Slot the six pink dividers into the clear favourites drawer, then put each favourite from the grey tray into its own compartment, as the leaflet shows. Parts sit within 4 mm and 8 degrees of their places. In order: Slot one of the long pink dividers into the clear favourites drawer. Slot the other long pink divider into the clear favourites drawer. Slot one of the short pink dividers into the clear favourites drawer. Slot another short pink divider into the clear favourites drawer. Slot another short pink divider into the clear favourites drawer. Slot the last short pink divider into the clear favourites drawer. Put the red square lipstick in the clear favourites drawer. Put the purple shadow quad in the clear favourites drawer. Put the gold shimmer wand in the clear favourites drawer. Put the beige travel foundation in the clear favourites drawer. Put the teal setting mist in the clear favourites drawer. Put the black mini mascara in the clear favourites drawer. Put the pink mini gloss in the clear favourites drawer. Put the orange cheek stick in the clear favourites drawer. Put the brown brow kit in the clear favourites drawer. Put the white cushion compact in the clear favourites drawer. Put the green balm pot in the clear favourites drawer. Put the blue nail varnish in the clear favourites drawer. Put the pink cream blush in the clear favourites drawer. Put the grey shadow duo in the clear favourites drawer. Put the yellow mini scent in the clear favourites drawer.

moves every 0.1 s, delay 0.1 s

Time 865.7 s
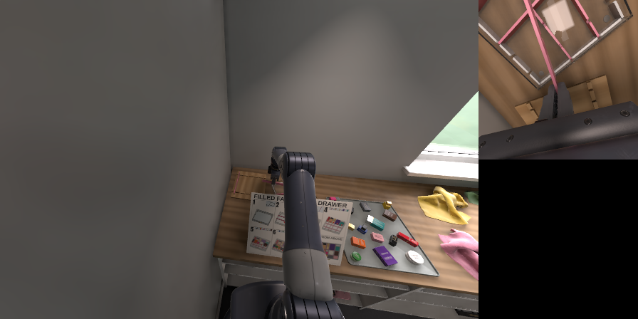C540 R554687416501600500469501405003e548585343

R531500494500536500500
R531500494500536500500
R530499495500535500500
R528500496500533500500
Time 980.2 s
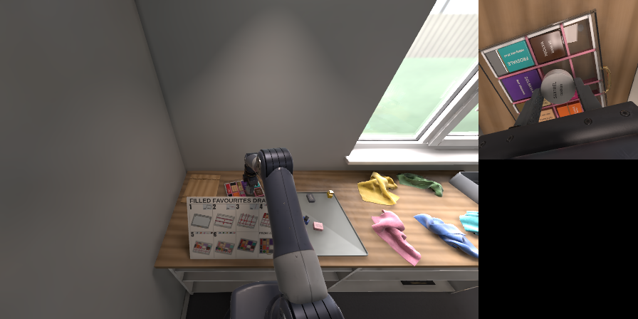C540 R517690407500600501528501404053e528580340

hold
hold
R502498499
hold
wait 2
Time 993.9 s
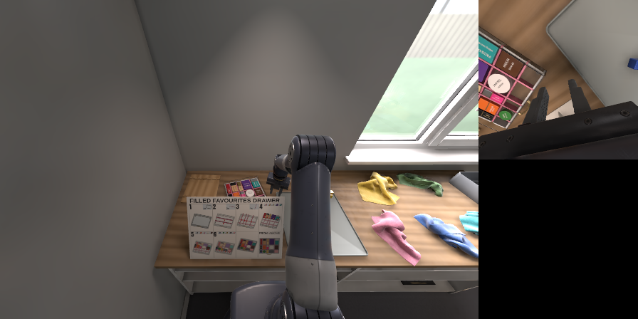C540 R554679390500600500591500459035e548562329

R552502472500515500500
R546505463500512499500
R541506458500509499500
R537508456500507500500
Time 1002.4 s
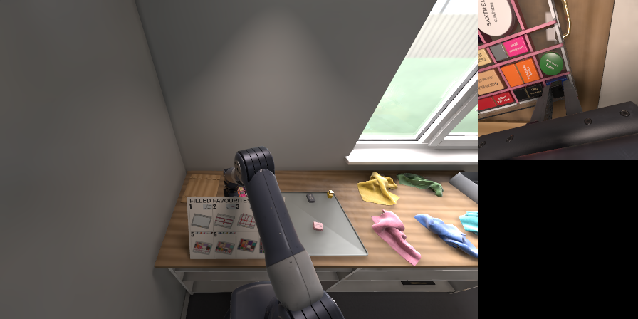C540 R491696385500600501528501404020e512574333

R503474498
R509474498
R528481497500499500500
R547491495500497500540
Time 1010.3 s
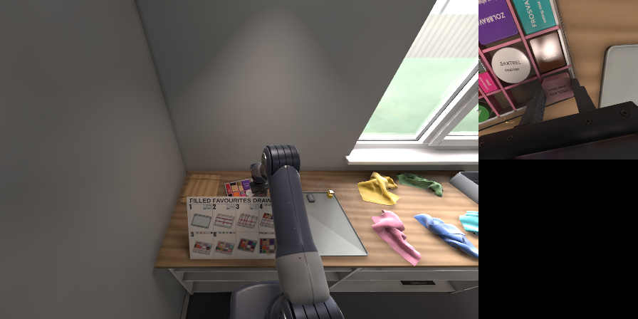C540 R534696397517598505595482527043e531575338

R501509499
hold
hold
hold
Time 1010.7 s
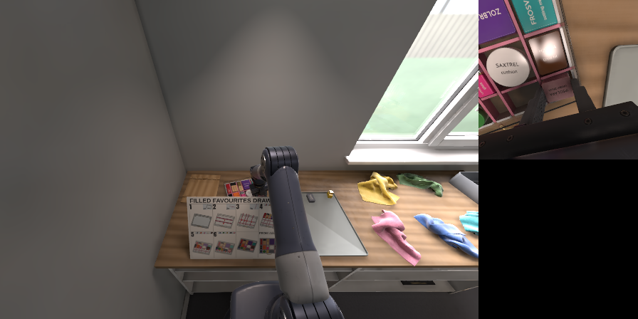C540 R534699397517598505595482527043e531577339

R501500499500500500510
R501500499500500500503
R501495499
R499485499
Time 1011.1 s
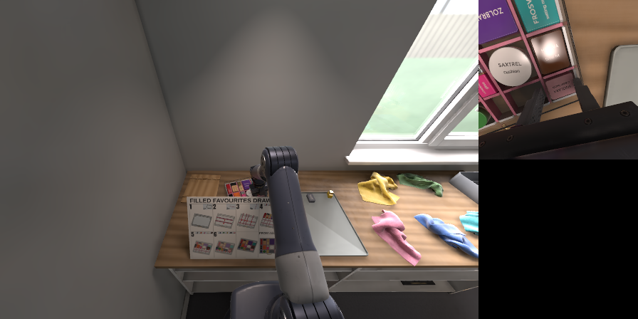C540 R534699397517598505595482527046e531577339

R496477498
R496474497500499500500
R508476498499494501500
R527481500497486501500
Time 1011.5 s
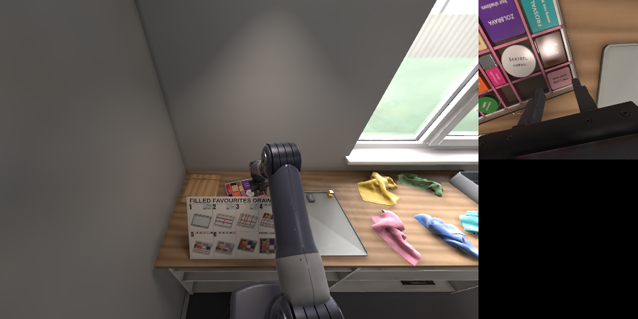C540 R533689397517598505594482529046e531572336

R544489501496479502526
R554496501496474503500
R558500501496472503500
R560501502496471502500
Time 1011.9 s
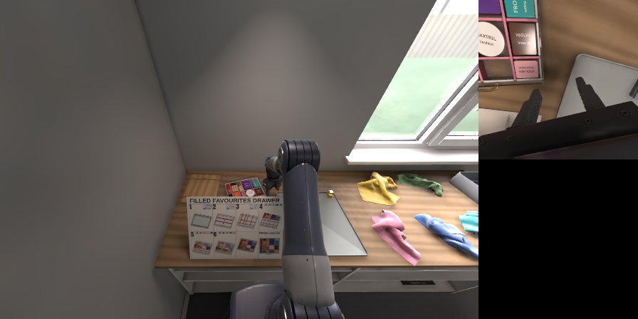C540 R553686398512599504579488560062e542569335

R561501502496470502500
R559501501496470503500
R559501501497470503500
R559501501498470503500
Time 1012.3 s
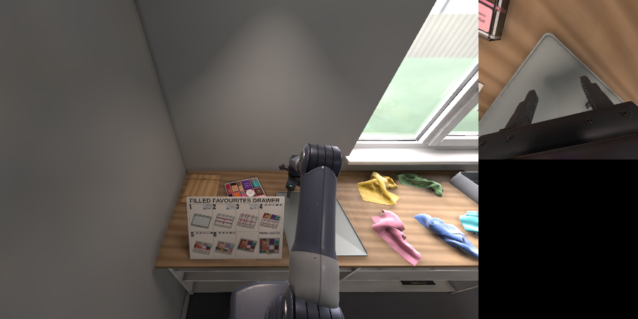C540 R579687399507600501546496589072e558573335

R559501502499471503500
R558502501499471503500
R547504500499476502500
R529509500500485501500
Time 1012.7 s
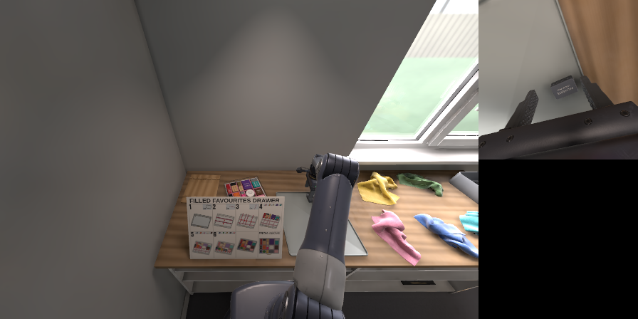C540 R604688401501600500504500600072e573582335

R513509500500493500500
R504504500
hold
R500499499
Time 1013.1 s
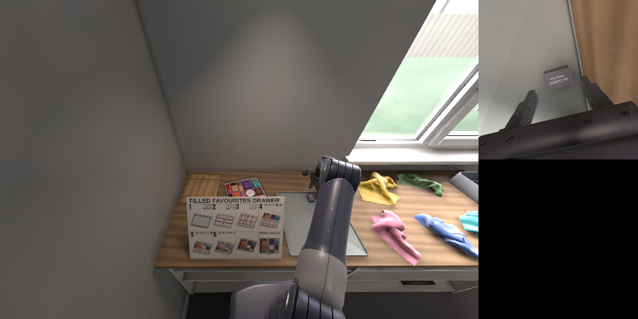C540 R610691401501600499494501600072e578589336

hold
hold
R499499499
R498499499
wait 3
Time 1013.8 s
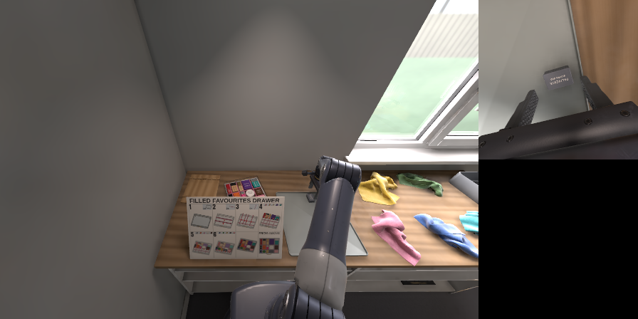C540 R610691401501600500494501600072e578588336

R500508499
R500516500
R500518500
R500517499
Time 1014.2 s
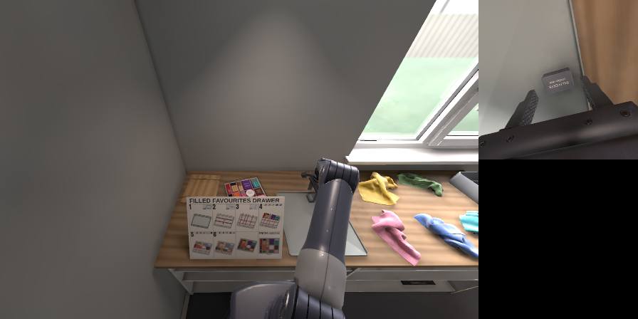C540 R610695401501600499494501600072e579591337

R500515499
R500511499
R500506499
hold
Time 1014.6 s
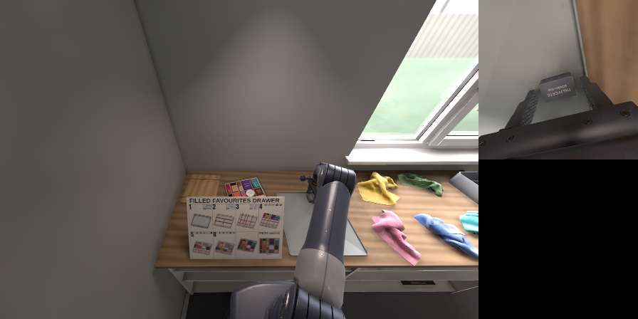C540 R610702401501600499494501600072e579596338

hold
R499499499500500500460
R499499499500500500460
R500499500500500500460
R500499500500500500460
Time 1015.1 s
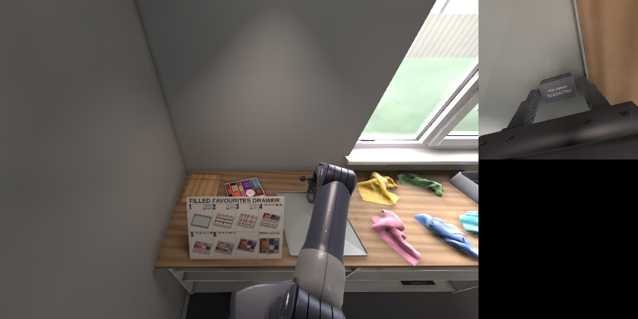C540 R610702401501600499494501600062e579596338

R500499499500500500460
R499499499500500500490
R499499499500500500490
R500499499500500500490
R500499499
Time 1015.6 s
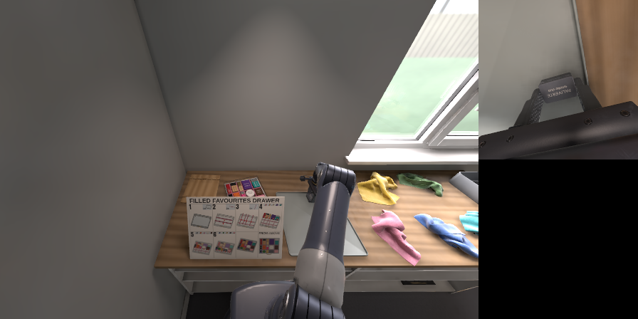C540 R610702401501600499494501600053e579596338

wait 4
R500488499
R499476499
R497467499
R492466498500503500500
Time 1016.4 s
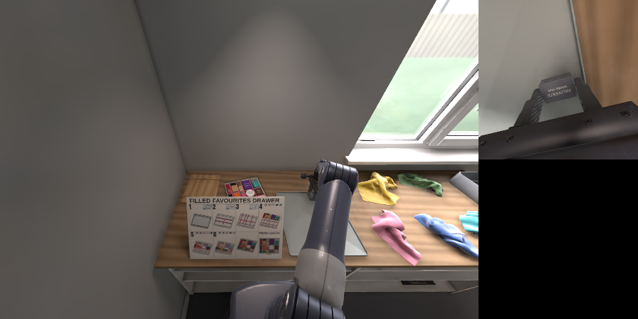C540 R609695401501600499494501600053e579593337

R476473498500511500500
R457483497500518499500
R446492496501522499500
R444497495501524499500
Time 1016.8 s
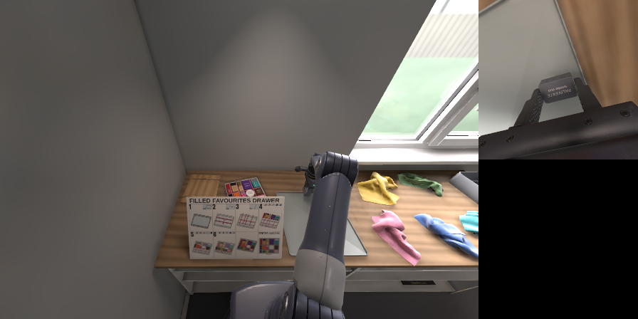C540 R593685400502600500519499598053e569578335

R444499495501525499500
R443499495501524499500
R443499495501524500500
R443499495501525500500
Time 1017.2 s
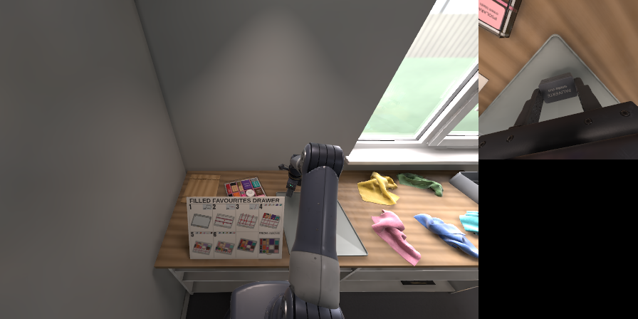C540 R568685398504600501553497585053e555570335

R443499495501525500500
R442499494501525499500
R444499495501524499500
R445499495502524500500
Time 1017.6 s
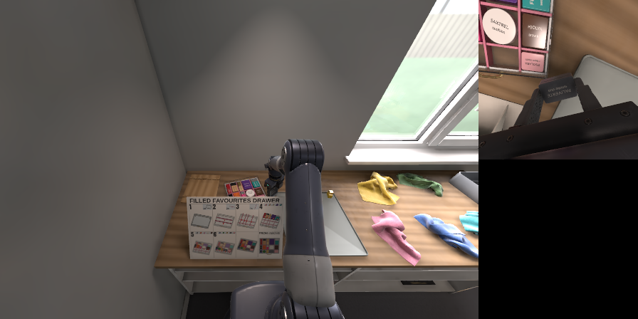C540 R546685396506600502578494563053e544568334

R446499495502524500500
R450500495502522500500
R464505497501516500500
R481509498500509501500
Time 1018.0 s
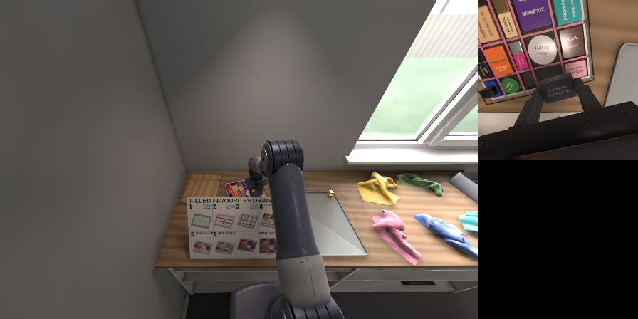C540 R522686394507600503595492531053e529568333

R493507499500504501500
hold
hold
hold
hold
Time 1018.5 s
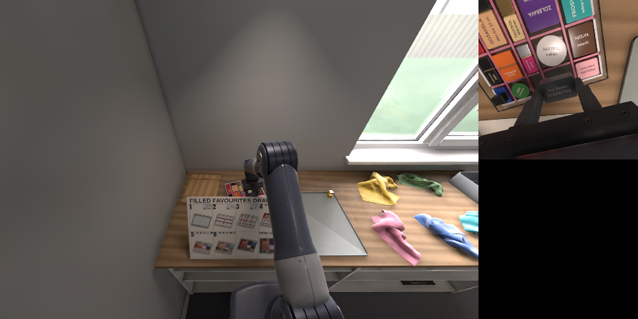C540 R520688394507600502596493528053e527569334

hold
hold
R501499499
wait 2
R503505499501499500500
R505511499
R504515499
R502515499
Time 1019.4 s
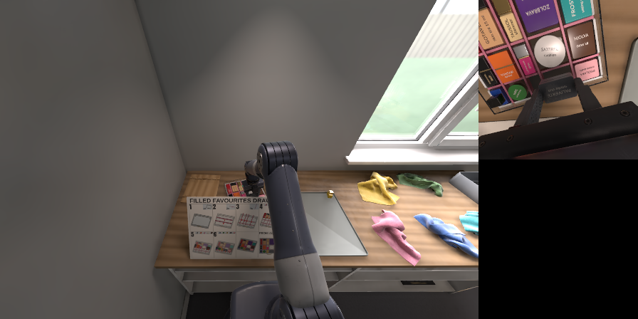C540 R521691394507600503596493528053e528571335

R501513499
R501511499
R501510499
R500509499
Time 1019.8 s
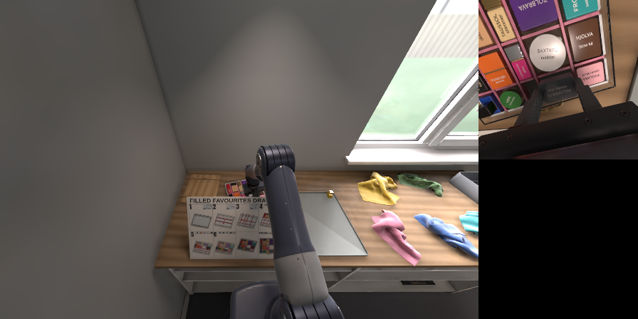C540 R521697394507600503596493529053e527575337

R500505499
hold
R501500500
hold
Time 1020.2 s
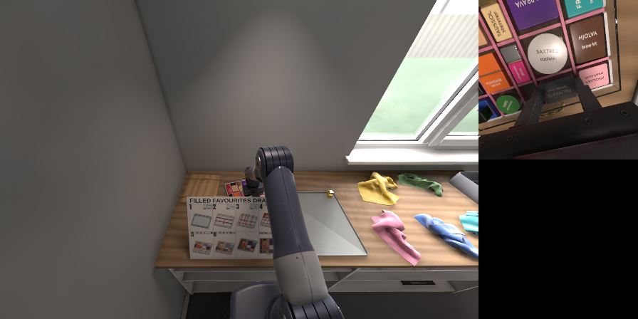C540 R521700394507600503596493529053e527576338

hold
R501500499500500499510
R501500499500500499503
R500498499
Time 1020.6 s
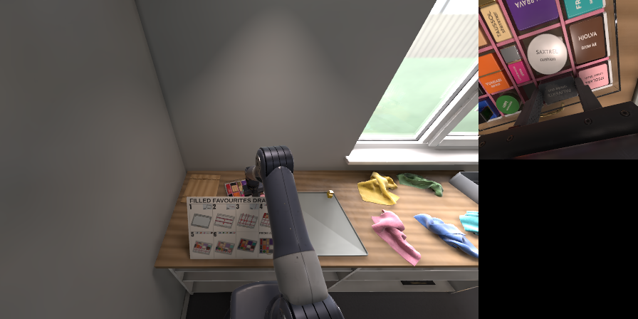C540 R521700394507600503595492529057e527577338

R499491499501500500500
R499482499
R499476498
R501475498
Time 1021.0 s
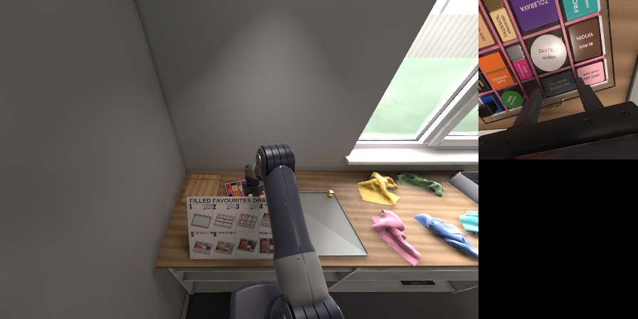C540 R521695393507600504595492529056e527574337

R512476500500501500500
R525479502501503500484
R541486503502505501500
R552494504502506501500
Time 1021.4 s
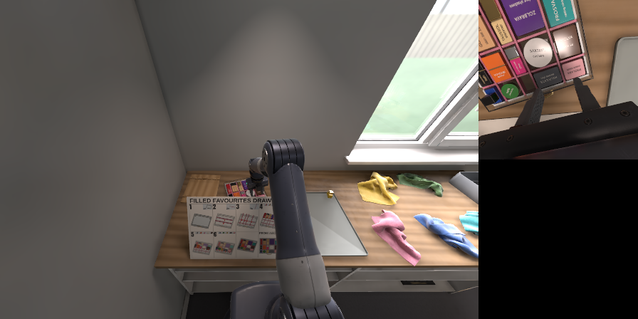C540 R528685394507600504596492526046e531567333

R557498505503507500500
R558499505503507500500
R557499504503507501500
R557498504503507501500
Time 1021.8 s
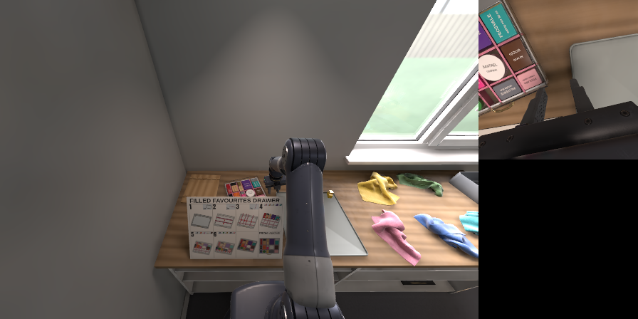C540 R553684397506600508599493515040e544566333

R557498505503507500500
R557498505503506500500
R557499504503506501500
R556498504503507501500
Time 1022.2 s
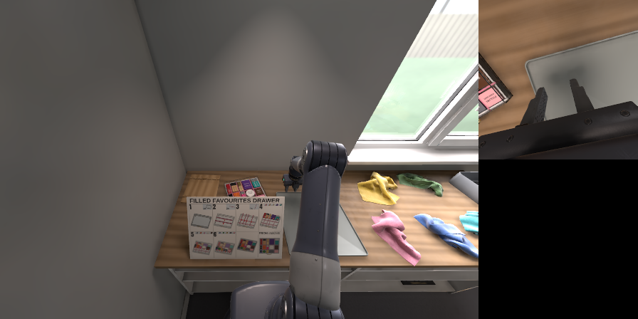C540 R578684400506599511600494505040e558569333

R557498505503507500500
R557498505503507500500
R556498505503507501500
R557498504503507501500
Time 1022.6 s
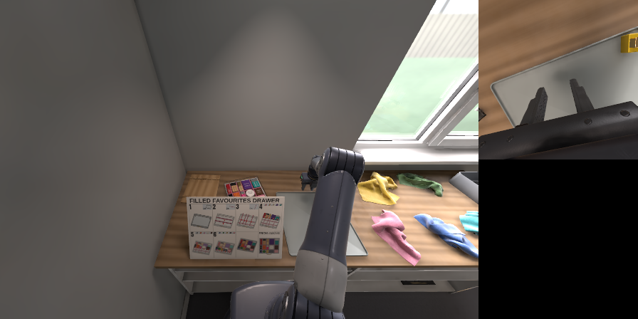C540 R603683403506599514600495494040e571574332

R556498504503506501500
R556498505503506501500
R554499504503506501500
R550500504503506501500
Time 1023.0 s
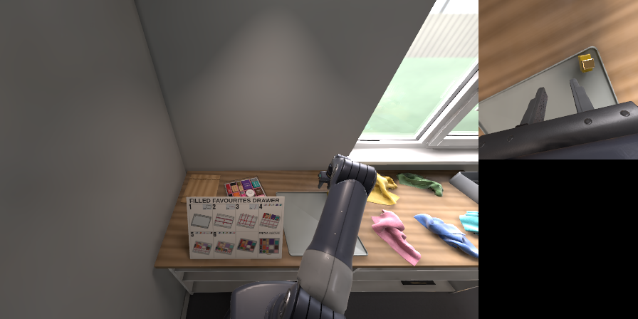C540 R631683406505598518598498483040e587589331

R535504502502504500500
R519509501501503500500
R507506501
hold
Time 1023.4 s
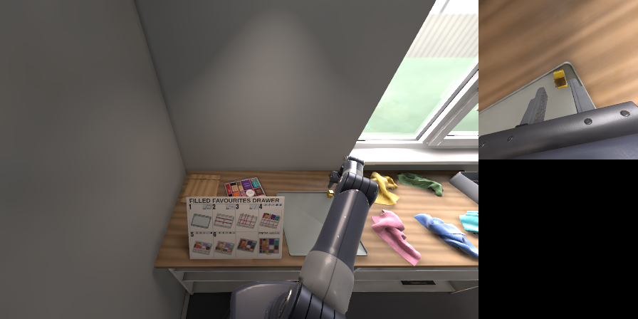C540 R641686407505598519598500478040e592598331

hold
hold
R500499499
R500501499
R499508499500498500500
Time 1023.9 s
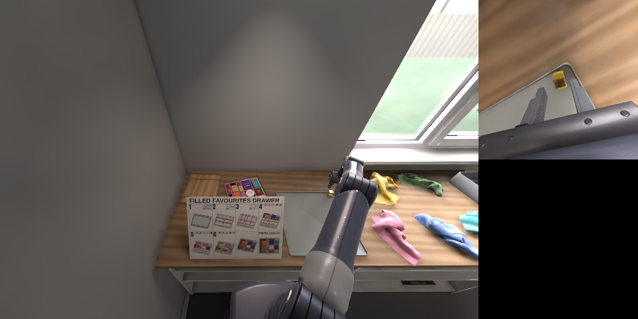C540 R641686407505598520598499478040e592599331

R499514499500497499500
R500516500501497499500
R500516500
R500514500
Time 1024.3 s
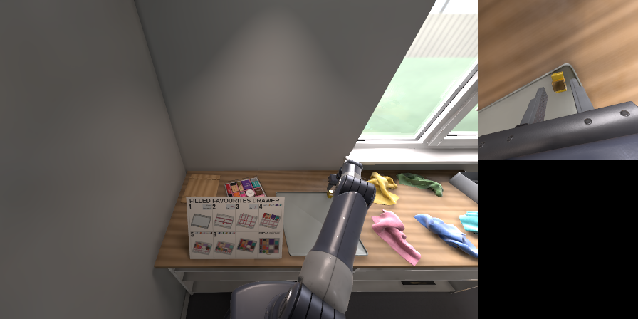C540 R641691408505598520598499481040e593603331

R500511500
R499506500
R499501500500500500500
hold
